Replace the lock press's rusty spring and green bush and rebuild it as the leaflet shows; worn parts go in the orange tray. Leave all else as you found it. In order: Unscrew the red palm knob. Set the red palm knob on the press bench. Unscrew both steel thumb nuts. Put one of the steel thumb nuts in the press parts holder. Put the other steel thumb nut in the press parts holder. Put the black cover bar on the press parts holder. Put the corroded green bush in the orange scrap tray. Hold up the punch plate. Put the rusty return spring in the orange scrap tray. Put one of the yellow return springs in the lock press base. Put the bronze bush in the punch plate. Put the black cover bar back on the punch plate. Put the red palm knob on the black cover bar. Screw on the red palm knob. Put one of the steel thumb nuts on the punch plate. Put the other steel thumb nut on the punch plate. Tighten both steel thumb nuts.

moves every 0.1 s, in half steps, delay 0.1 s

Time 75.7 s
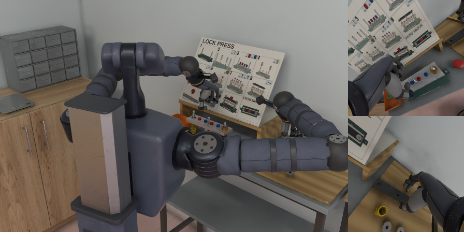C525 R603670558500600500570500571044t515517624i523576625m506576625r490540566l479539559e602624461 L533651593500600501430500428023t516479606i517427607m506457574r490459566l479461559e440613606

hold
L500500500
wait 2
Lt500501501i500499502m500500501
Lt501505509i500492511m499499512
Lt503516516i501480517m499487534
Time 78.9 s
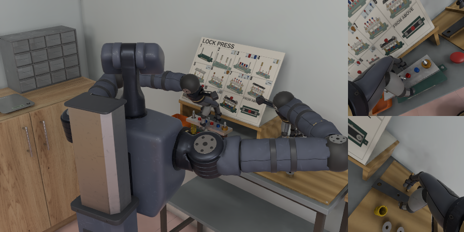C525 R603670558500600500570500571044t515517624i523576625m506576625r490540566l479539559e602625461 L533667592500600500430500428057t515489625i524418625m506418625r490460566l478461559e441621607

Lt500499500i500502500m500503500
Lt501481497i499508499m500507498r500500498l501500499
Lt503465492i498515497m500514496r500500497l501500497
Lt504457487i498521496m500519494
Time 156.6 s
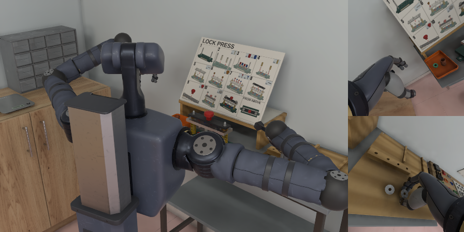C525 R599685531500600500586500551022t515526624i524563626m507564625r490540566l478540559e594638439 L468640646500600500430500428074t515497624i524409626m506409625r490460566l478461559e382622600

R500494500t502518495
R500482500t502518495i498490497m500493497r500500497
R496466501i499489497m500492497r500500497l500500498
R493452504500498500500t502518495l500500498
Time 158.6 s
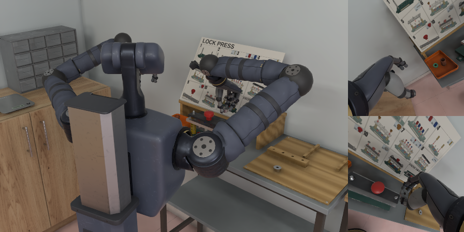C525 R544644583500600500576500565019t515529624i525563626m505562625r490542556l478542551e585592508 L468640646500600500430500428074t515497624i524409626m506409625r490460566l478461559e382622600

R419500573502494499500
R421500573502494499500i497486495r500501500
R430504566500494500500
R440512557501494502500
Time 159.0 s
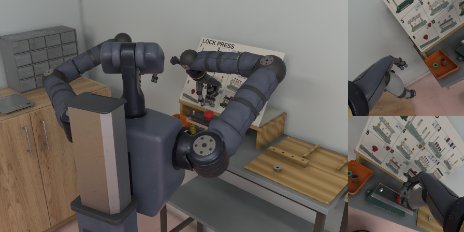C525 R527644599501600499572500569019t515529624i525563626m505562625r490543556l478542551e571590526 L468640646500600500430500428074t515497624i524409626m506409625r490460566l478461559e382622600

R454522542502496501500
R470534527502496499500
R486534515
R495528506
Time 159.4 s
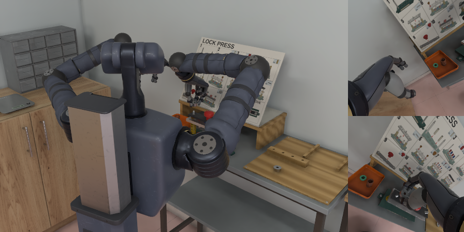C525 R518650607501600499570500571019t515529624i524563626m505562625r490543556l478542551e562593536 L468640646500600500430500428074t515497624i524409626m506409625r490460566l478461559e382622600

R498516501
hold
hold
hold
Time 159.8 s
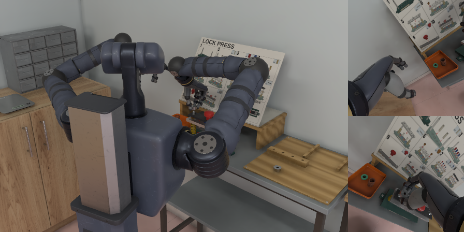C525 R518653608501600500570500571019t515529624i524563626m505562625r490543556l478542551e561595538 L468640646500600500430500428074t515497624i524409626m506409625r490460566l478461559e382622600

R502500499
R502502499
R501506498
R499508498e499498498
R500510500e499498498
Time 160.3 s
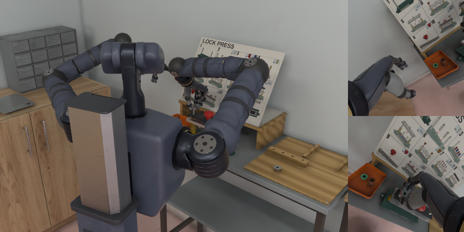C525 R518654607501600500570500571019t515529624i524563626m505562625r490543556l478542551e562595538 L468640646500600500430500428074t515497624i524409626m506409625r490460566l478461559e382622600

R500510500
R500512500
R500512500
R500508500
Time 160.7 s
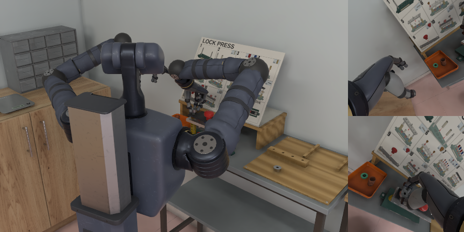C525 R518657607501600500570500571019t515529624i524563626m505562625r490543556l478542551e561596538 L468640646500600500430500428074t515497624i524409626m506409625r490460566l478461559e382622600

hold
hold
Rt501512497i498493498m500495498 Lt500491500i500507500m501508500
Rt500499500i500499500m500499500 Lt500488500i500511500m501511500
Rt500498500i500501500m500501500 Li500511500m500510500
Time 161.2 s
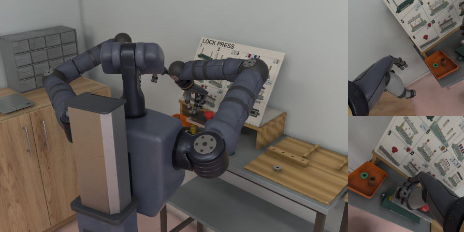C525 R518657608501600500570500571019t515528624i524563625m505562625r490543556l478542551e562596538 L468640646500600500430500428071t515496624i524410626m506411626r490460566l478461559e382622600

Rt500498500i500503500m500503500 Lt500496500i500501500m500502500
R499492498t500497500i500504500m500504500 Li500502500m500502500
R499480498t500493500i500510500m500509500r500499502l500499501 Lt500496499i500503499m500503499
R500466500t500490500i500512500m500512500r500500504l500499503 Lt500488498i500508499m500508498r500500497l501499498
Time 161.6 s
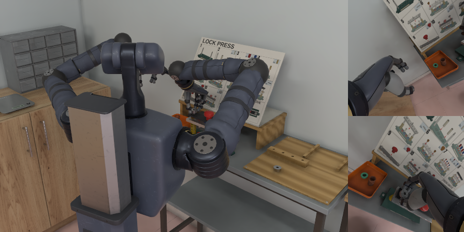C525 R518657607501600500570500571025t515525624i524566626m505565625r490543556l478542551e561596538 L468640646500600500430500428053t515487624i524418626m506419626r490460566l478461559e382622600

R503458497t500493500m501509500r500499504l500499503 L501498498t500498500i500501500m500502500r500499500l501500500
R513454488500502500500m501505500r500497504l501498506 L508500493500502500500t500503501m500498501r500500501l500500501
R524456476r500497504l500500503 L517500487500506500500m500496501
R543466461501504502500i499500500r500498504l500500503 L531502477500510500500l500500501
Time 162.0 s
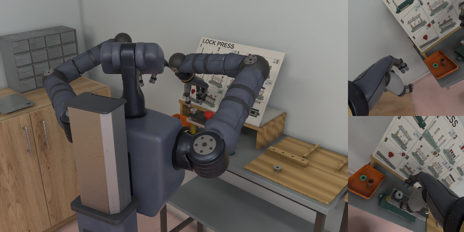C525 R519648606501600500571500571045t515517624i524577626m506577625r490541561l478540555e562592535 L468640645500600500430500429045t515482624i524422625m506423625r490460565l479461559e382622600

R558478448500506500500r500500502l500500502 L543502469500514500500
R570492438500508500500r500500502l501499503 L555502459500518500500
R576500432500508500500 L565502452500520500500
R577504428498506501500r500500502 L574504445500522500500e542490517
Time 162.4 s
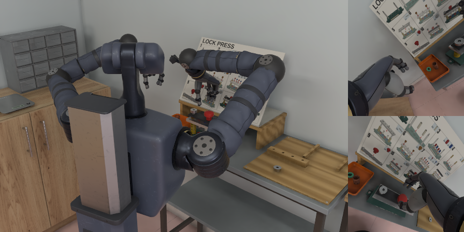C525 R530643596500600501573499568046t515516624i523577626m506577625r490540564l478539559e572590524 L477641639500600500423500436049t515485625i524421625m506421625r490460566l479461560e386622602

R577504428498506501500r500501501 L580504439500526500500e549488517
R577506430500508500500e555512417 L582504437500528500500e555492517
R576512430500508500500e550518415 L582504439500526500500e559494516
R574520431498506499500 L577504442499524498500
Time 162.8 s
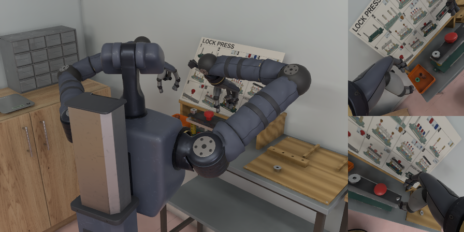C525 R547644580500600501577500564046t515516624i523577626m506577625r490540566l479539560e586593507 L494642626500600500412500452049t515485625i524421625m506421625r490460566l479461560e397620606

R574530433498506499500 L572504446499524498500
R571538436500508500500 L565504452500522500500
R569546436500508500500 L556504457500518500500
R569548436498508501500 L544506466499514498500
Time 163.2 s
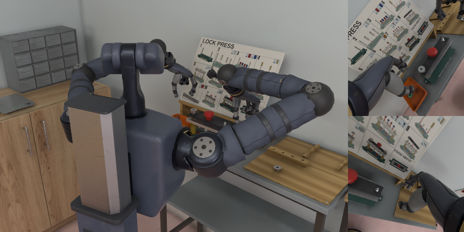C525 R563651565500600501580500560046t515516624i523577626m506577625r490540566l479539560e596601488 L509643614500600500405500468049t515485625i524421625m506421625r490460566l479461560e410619609

R567548437498508501500 L532508474499512498500
R562546442499506498500e514554413 L520508484500508500500
R559544445499506498500 L512508490500504500500
R553540451500506500500 L505506496
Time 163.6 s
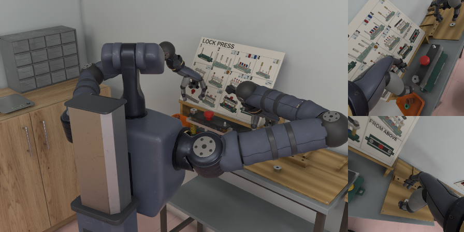C525 R578661552500600500583500556046t515516624i523577626m506577625r490540566l479539560e601614469 L517644608500600500403500477049t515485625i524421625m506421625r490460566l479461560e417619609

R546538458500506500500
R534532467
R524528476499502498500
R514522485499502498500
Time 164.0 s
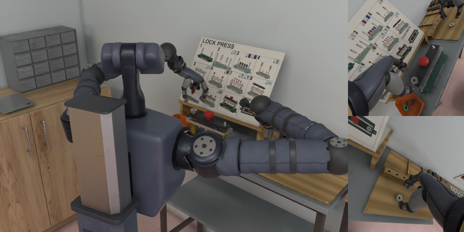C525 R588669542499600501585500552046t515516624i523577626m506577625r490540566l479539560e600625455 L518645608500600500403500477049t515485625i524421625m506421625r490460566l479461560e418620610

R507518494500502500500
R503510497
hold
hold
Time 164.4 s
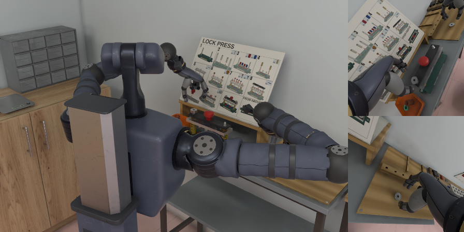C525 R590673540500600501586500552046t515516624i523577626m506577625r490540566l479539560e600628452 L518645608500600500403500477049t515485625i524421625m506421625r490460566l479461560e418620610

hold
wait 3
L498502501
hold
L500500500
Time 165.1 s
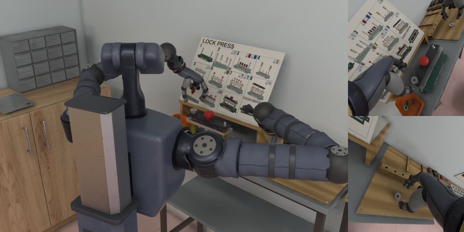C525 R590673540500600501586500552046t515516624i523577626m506577625r490540566l479539560e600628452 L518645608500600500403500477049t515485625i524421625m506421625r490460566l479461560e417620610

hold
hold
R500508500
R498518501
R498530501
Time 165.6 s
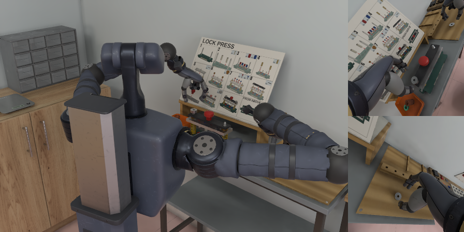C525 R590674540500600501586500552046t515516624i523577626m506577625r490540566l479539560e600628452 L518645608500600500403500477049t515485625i524421625m506421625r490460566l479461560e417620610

R500538500
R500540500
R499536498
R499526498
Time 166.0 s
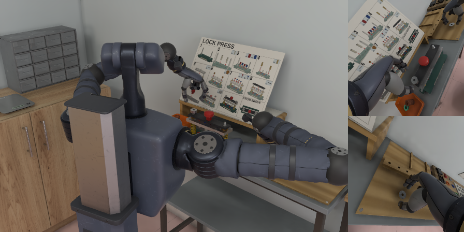C525 R590682540500600500586500552046t515516624i523577626m506577625r490540566l479539560e600629452 L518645608500600500403500477049t515485625i524421625m506421625r490460566l479461560e417620610

R500516500
R500508500
R500502500498500501500
hold
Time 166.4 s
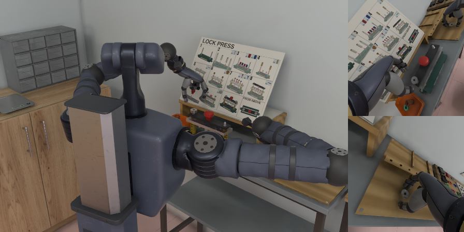C525 R590685540500600501586500552046t515516624i523577626m506577625r490540566l479539560e600630452 L518645608500600500403500477049t515485625i524421625m506421625r490460566l479461560e418620610

hold
Rt500504500i500495499m500496500
Rt500512500i500487500m500488500
Rm500488500
Rt500511500i500488500m500488500
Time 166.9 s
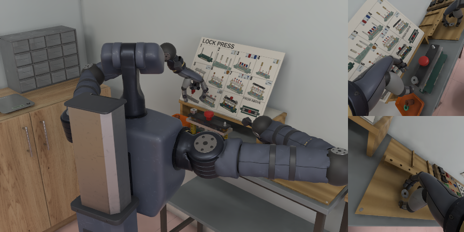C525 R590685540500600500586500552037t515520624i523573625m506573625r490540566l479539560e600630453 L518645608500600500403500477049t515485625i524421625m506421625r490460566l479461560e418620610

Rt500503500m500495500
Rt501502499i500497499m500498499
Rt501512496i499495498m500495497r500500498l500500498
Rt502522492i498491496m499491495r500500497
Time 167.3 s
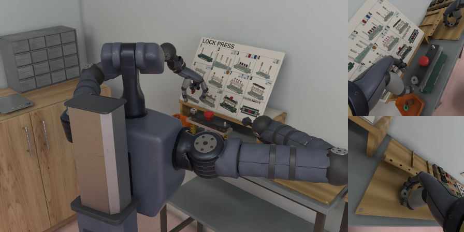C525 R590685540500600500586500552022t515526625i524564626m506564626r490540566l479539560e600630453 L518645608500600500403500477049t515485625i524421625m506421625r490460566l479461560e418620610

Rt502525491i498489496m499489495l501500497 L500502500
R500490500t502523492i498487496m499488495r500500497 L500508500500502500500
R500476500r500500497l501501497 L500518500
R497456503502494499500 L500530500e490508501
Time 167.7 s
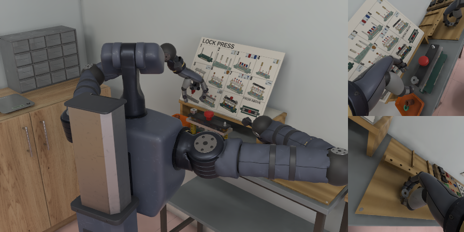C525 R590685540500600500586501552019t515530623i523564625m506564625r491540563l479539557e600630453 L518646608500600500402500478049t515485625i524421625m506421625r490460566l479461560e417620610

R492444507500486500500m500489496r500500497l500500498 L498540499
R482440516500480500500l500500498 L498540501
R470440527500478500500r499500497l500500498e504470522 L500536500
R456444542500476500500e507454544 L500526500
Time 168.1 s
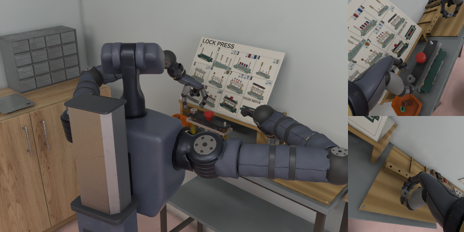C525 R588674542500600500581500559019t515529624i524563625m505563625r491540560l479540554e600628452 L518653607500600500402500478049t515485625i524421625m506421625r490460566l479461560e416623610

R444450552500474500500r500501498l500501498e507448558 L498518501
R434454559500470500500e502444570
R427456565500470500500 L500502500
R424454568500468500500t501523492r499501499l500501499
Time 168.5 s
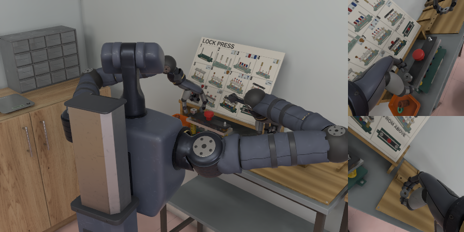C525 R576663553500600500567500574019t515529624i524563625m505563625r490541557l479541552e601617464 L518658608500600500402500478049t515485625i524421625m506421625r490460566l479461560e415625610

R426456567500468500500
R427460565501470502500
R430464562501472502500r500502499e480458568
R438472553502474501500e479466558
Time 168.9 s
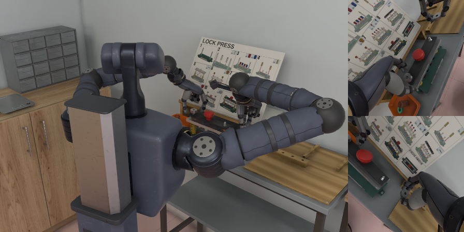C525 R560654567500600499548501588019t514529623i524563625m505563625r490542556l478542551e599606482 L518658608500600500402500478049t515485625i524421625m506421625r490460566l479461560e416625610

R449482546502478499500e483476549
R461498536500482500500
R472512527501486502500
R485520513502492501500
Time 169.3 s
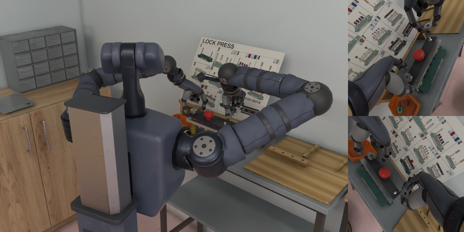C525 R548650578501600499533501595019t514529623i524563625m505564625r490543556l478542551e595600494 L518658608500600500402500478049t515485625i524421625m506421625r490460566l479461560e416625610

R493518504502494499500
hold
R500504500
hold
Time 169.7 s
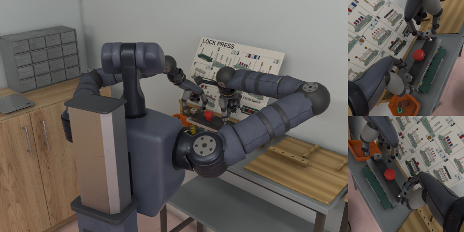C525 R546653580500600500528500596019t514529623i524563625m505564625r490543556l478542551e595602496 L518658608500600500402500478049t515485625i524421625m506421625r490460566l479461560e416625610

hold
hold
R499500498
R498502499
R498506499
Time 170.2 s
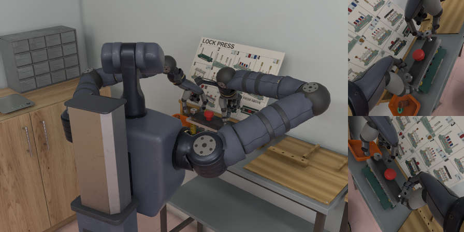C525 R546654580500600500528500596019t514529623i524563625m505564625r490543556l478542551e595602496 L518658608500600500402500478049t515485625i524421625m506421625r490460566l479461560e416625610

R500510500
R500512500
R500512500
R499510498
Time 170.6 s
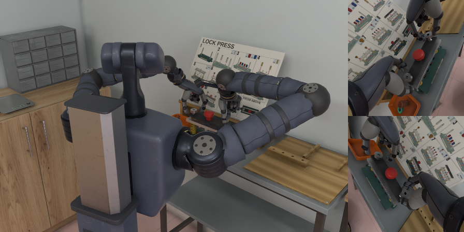C525 R546656580500600500528500596019t514529623i524563625m505564625r490543556l478542551e595603497 L518658608500600500402500478049t515485625i524421625m506421625r490460566l479461560e416625610

R499510498
hold
hold
Rt503521493i498488496
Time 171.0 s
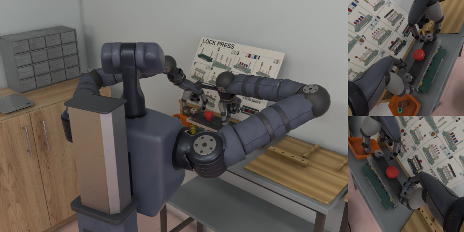C525 R546658580500600500528500596019t514529623i524563625m505564625r490543556l478542551e595604497 L518658608500600500402500478049t515485625i524421625m506421625r490460566l479461560e416625610

Rt501510498i499494499m500494498
Rt500499500i500501500m500500501
Rt500498500i500502500m500502500
Rt500497500i500503500m500503500
Rt500497500i500503500m500503499
Rt500492500i500509500m500509500r500498502l500499502
Rt501489501i500513500m500513500r500499504l500499503
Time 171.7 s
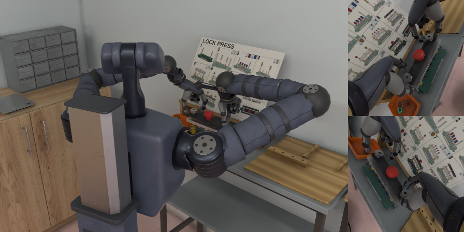C525 R546658579500600500528500596026t514526624i524567626m505567625r490543556l478542551e595604497 L518658608500600500402500478049t515485625i524421625m506421625r490460566l479461560e416625610

Ri500510500r500498507l501497504
Rm501505500r500499506l501499505
Rt500497500r500500504
Rr500500502l500500503
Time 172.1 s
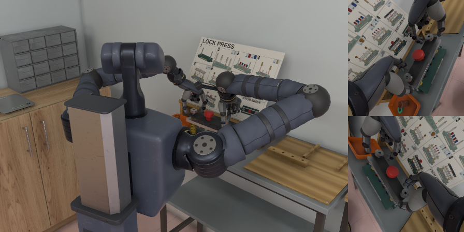C525 R546658579500600500528500596048t515516625i524579626m506579625r490541562l479539555e595604497 L518658608500600500402500478049t515485625i524421625m506421625r490460566l479461560e416625610

Rr500500502
Rl500500502
Rr500500502
R493498490r500499501 L486498502502500499500
R481498472 L464498504
